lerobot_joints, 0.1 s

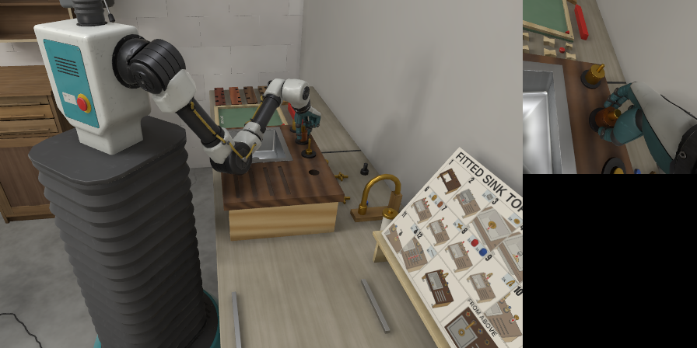R joints 22 15 98 15 -83 2, 541 -316 183, -1 0 -100, 100 -1 -1, 36, tips 14 21 125, 24 72 125, 6 72 125, -10 40 65, -21 39 59. Torso joints 445. Base. Camera -581 -839 786, 72 45 -54, 53 -85 1
{"j1.pos": 22.3, "j2.pos": 15.3, "j3.pos": 97.8, "j4.pos": 14.6, "j5.pos": -83.4, "j6.pos": 2.5, "grip.pos": 38, "thumb_x.pos": 14.5, "thumb_y.pos": 20.9, "thumb_z.pos": 124.8, "index_x.pos": 24.3, "index_y.pos": 72.5, "index_z.pos": 125.4, "middle_x.pos": 5.9, "middle_y.pos": 72.1, "middle_z.pos": 125.2, "ring_x.pos": -10.0, "ring_y.pos": 39.9, "ring_z.pos": 65.4, "little_x.pos": -21.2, "little_y.pos": 38.6, "little_z.pos": 58.7, "t1.pos": 445.2, "forward.pos": 0.0, "left.pos": 0.0, "turn_left.pos": 0.0}

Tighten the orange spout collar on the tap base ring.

{"j1.pos": 25.2, "j2.pos": 22.9, "j3.pos": 93.6, "j4.pos": 38.5, "j5.pos": -84.9, "j6.pos": -21.6, "grip.pos": 38, "thumb_x.pos": 14.7, "thumb_y.pos": 21.2, "thumb_z.pos": 124.8, "index_x.pos": 24.3, "index_y.pos": 72.6, "index_z.pos": 125.4, "middle_x.pos": 5.8, "middle_y.pos": 72.1, "middle_z.pos": 125.2, "ring_x.pos": -10.1, "ring_y.pos": 40.1, "ring_z.pos": 66.1, "little_x.pos": -20.7, "little_y.pos": 38.9, "little_z.pos": 58.2, "t1.pos": 445.2, "forward.pos": 0.1, "left.pos": 0.1, "turn_left.pos": 0.0}
